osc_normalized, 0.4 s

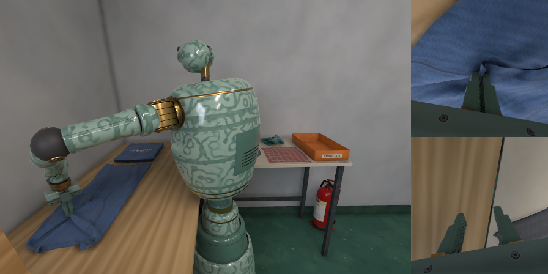R 474 -383 966, 18 -3 -98, -50 -87 -6, 43. L 390 521 829, 0 0 -100, -3 -100 0, 4. Base. Camera -504 629 1357, 65 -70 -31, -74 -67 -4

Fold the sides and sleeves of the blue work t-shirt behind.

[0.000, 0.000, 0.000, 0.000, 0.000, 0.000, 0.21, 0.003, 0.175, 0.033, -0.001, -0.002, -0.006, 0.43, 0.000, 0.000, 0.000]
